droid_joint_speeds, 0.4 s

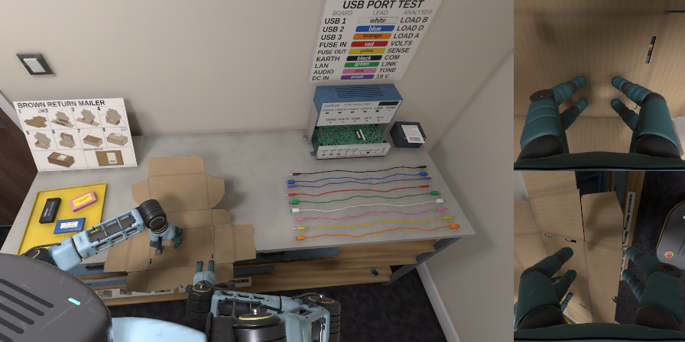R joints 15 42 -77 129 -8 -83 -99, 316 -99 884, 53 2 -85, -85 -1 -53, 70, tips 19 -43 131, 19 43 131, -19 43 131, -19 -43 131. L joints 51 17 -77 78 53 -82 -30, 457 47 867, 0 0 -100, -2 100 0, 32, tips 18 24 131, 19 -25 131, -19 -25 131, -19 25 131. Torso joints 822. Base. Camera 36 -216 1849, 59 -7 -80, -8 -100 3

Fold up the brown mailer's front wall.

[0.19, -0.07, 0.21, 0.06, 0.48, -0.10, -0.26, 0.38, 0.000, 0.000, 0.000, 0.000, 0.000, 0.000, 0.000, 0.000, 0.000, 0.000, 0.000, 0.000, 0.00, 0.00, 0.00, 0.00, 0.00, 0.00, 0.00, 0.68, -0.002, 0.003, 0.001, 0.000, -0.002, 0.000, 0.000, 0.000, 0.000, 0.000, 0.000, 0.000, 0.000, 0.000, 0.000, 0.000]
